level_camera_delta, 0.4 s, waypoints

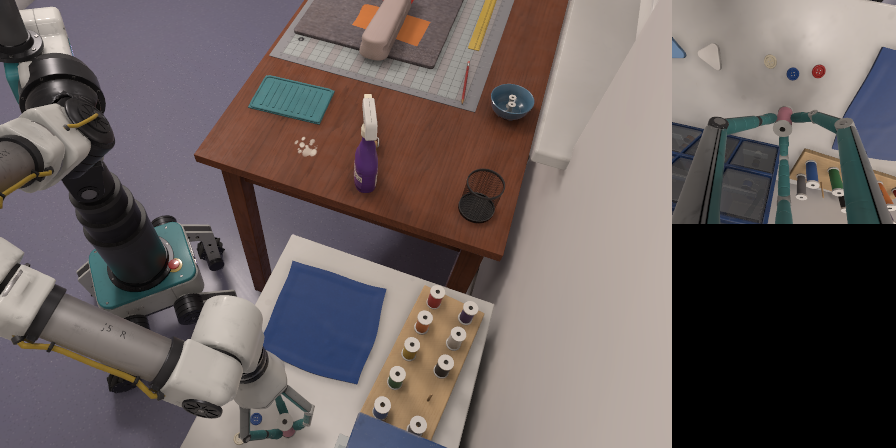R -77 910 196, 19 97 -17, 66 0 75, 22, tips 0 -19 199, 16 9 199, -14 8 199. Base. Camera 971, 0 84 55, 100 -1 0

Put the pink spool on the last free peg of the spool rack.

R569438516501506502485t500511497i483490494m517490493 B500500500
